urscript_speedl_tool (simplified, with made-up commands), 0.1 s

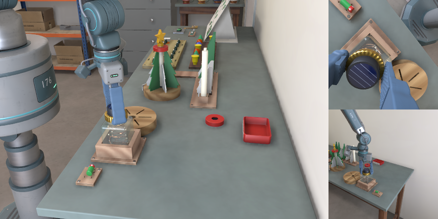R -147 386 774, -1 100 7, -36 -7 93, 58. Base. Camera 500, -1 45 89, 100 3 0

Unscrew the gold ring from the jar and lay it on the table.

speedl(in_tool([0.051, -0.012, -0.002, 0.01, 0.13, -1.87]), a=5)
rq_move(119)
set_base([0.000, 0.000, 0.00])
